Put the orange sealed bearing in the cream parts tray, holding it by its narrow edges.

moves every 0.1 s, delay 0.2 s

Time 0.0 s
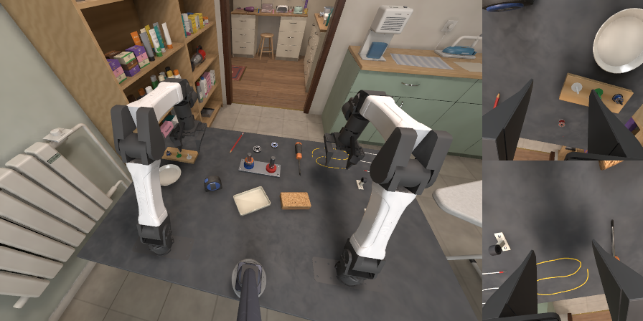C548 R593631361500600501401500514075 L446631382500600500401500514075

hold
L506500500501502500500
L515500500502505499500
L530500502504509498500
L544499503506514497500
L556499503507517497500
L560499503508519497500
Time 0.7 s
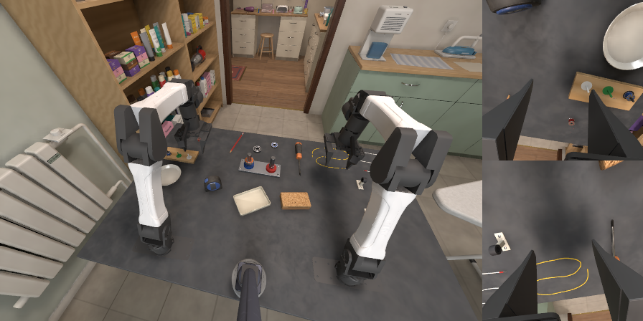C548 R593631361500600501401500514075 L453631382502600503402501522075

L563499502508520497500
L563500501508520496500
L563500501508520496500
L561500501508519497500
L560501501506516497500
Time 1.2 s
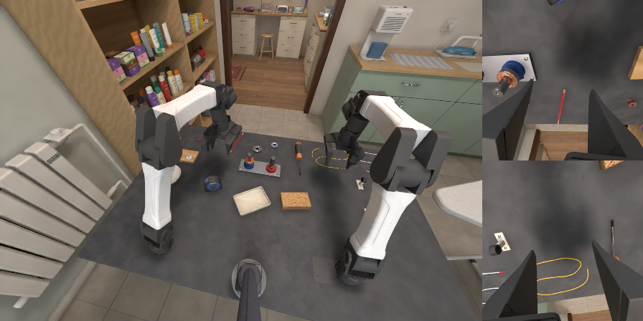C548 R593631361500600501401500514075 L482631383511598514414502551075

L557502501504511498500
L546507501
L530514500501502500500
L515515499
hold
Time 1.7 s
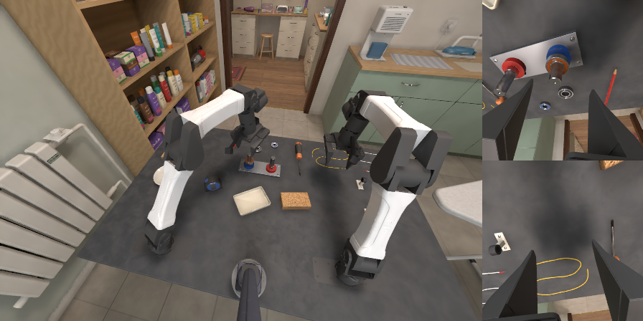C548 R593631361500600501401500514075 L507632384518597519425500566075

L502503500
hold
L500501501500500500483
L500506502
L502514503501500500500
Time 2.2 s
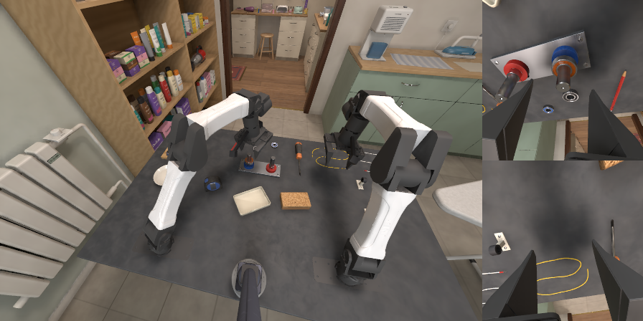C548 R593631361500600501401500514075 L510635384518597519425500566074

L502523504
L502528504501500499500
L502526503501500499500
L501521502
L501512502501500500500
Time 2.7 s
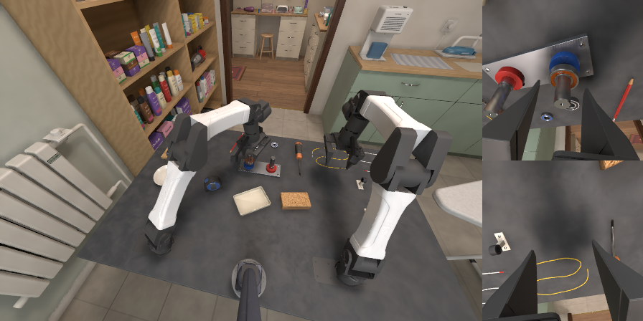C548 R593631361500600501401500514075 L510644385518596520425500566058

L500505501
hold
hold
L500500501500500500460
L500500501500500500460
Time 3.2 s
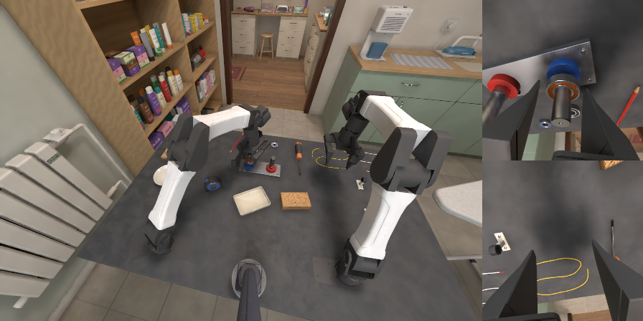C548 R593631361500600501401500514075 L511648385518596521425500566058

L500500501500500500460
L499500500500500500460
hold
L500497500
L500491499
L499484499
L499480500
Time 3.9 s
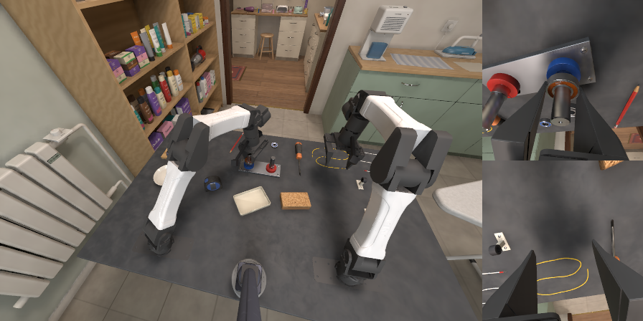C548 R593631361500600501401500514075 L511648385518596521425500566041

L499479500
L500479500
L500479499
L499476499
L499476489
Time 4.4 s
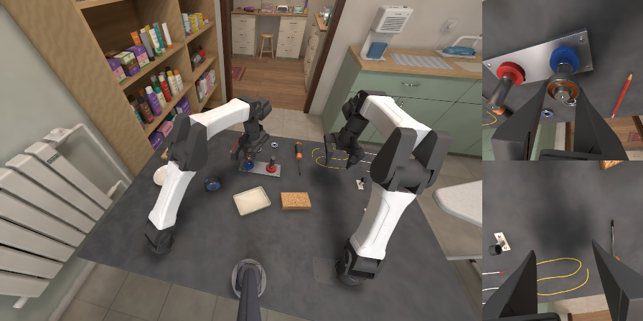C548 R593631361500600501401500514075 L511640385518596521425500566041

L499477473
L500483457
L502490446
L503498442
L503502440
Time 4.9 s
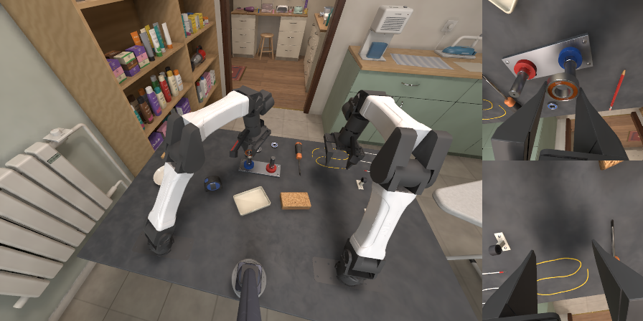C548 R593631361500600501401500514075 L510630379518596520425500567041

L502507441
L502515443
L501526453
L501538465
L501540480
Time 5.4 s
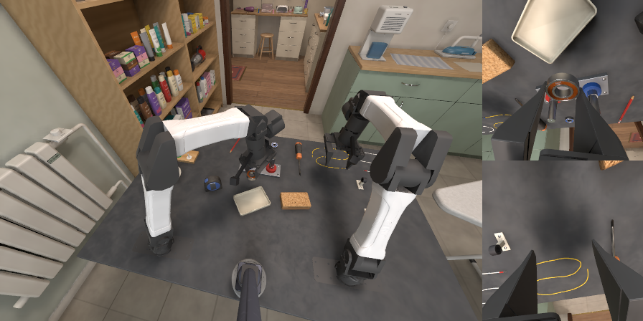C548 R593631361500600501401500514075 L512632350518596520425500567041

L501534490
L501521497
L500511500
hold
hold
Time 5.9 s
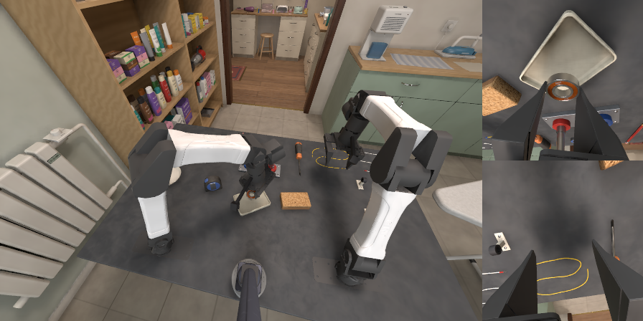C548 R593631361500600501401500514075 L512646340518596520425500567041

L500502501
L500509501
L500518501
L500521501
L500520501
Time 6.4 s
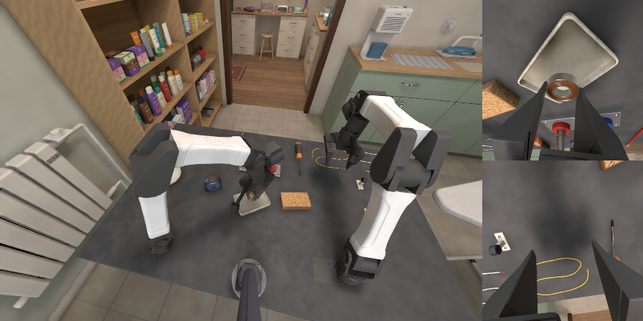C548 R593631361500600501401500514075 L512648340518596520425500567041

L500515502
L500510502
L500505501
hold
hold
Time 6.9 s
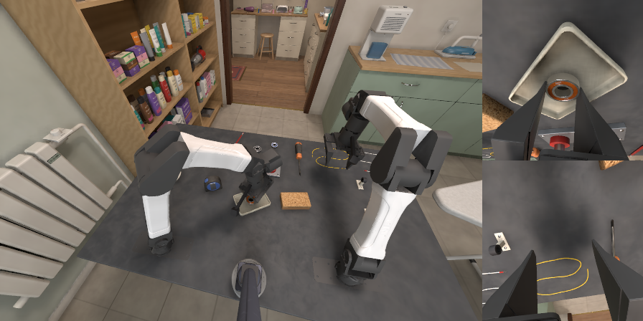C548 R593631361500600501401500514075 L512657340518596520425500566041

L500500500500500500500
hold
hold
hold
L500500500500500500515
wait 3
L499498500
L498493499
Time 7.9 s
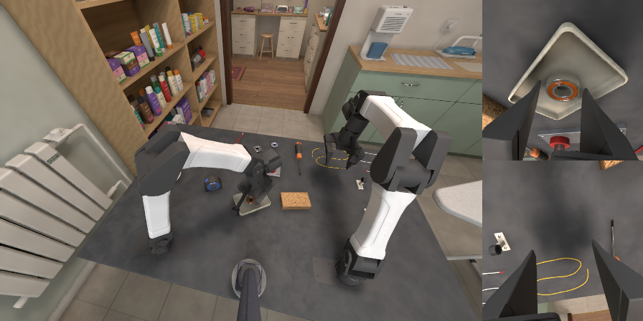C548 R593631361500600501401500514075 L512657340519596520425500566056

L496484497501500500500
L494471495
L492461493
L492456491
L492459492
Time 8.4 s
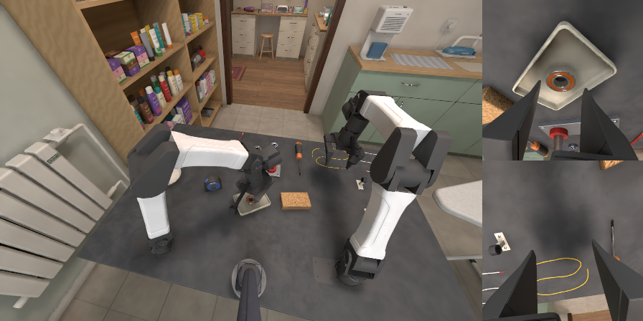C548 R593631361500600501401500514075 L511649339519596521425500566056

L493467494
L495477496
L497488498
hold
hold
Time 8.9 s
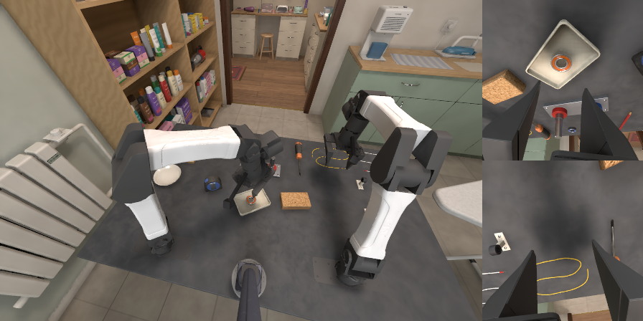C548 R593631361500600501401500514075 L508634336519596521425500567056

hold
hold
hold
hold
hold
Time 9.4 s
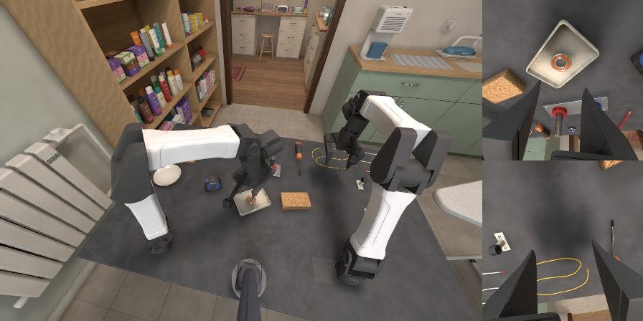C548 R593631361500600501401500514075 L508634335519596521425500567056

hold
hold
hold
hold
hold
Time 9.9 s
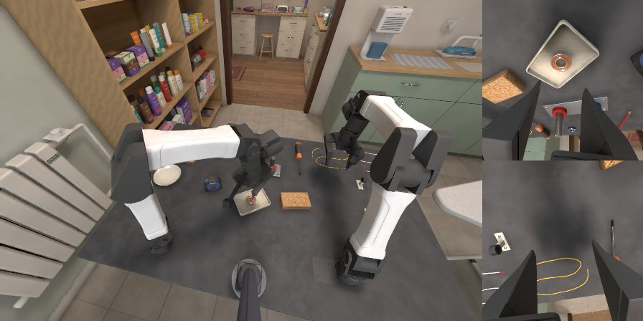C548 R593631361500600501401500514075 L508634335519596521425500567056

done
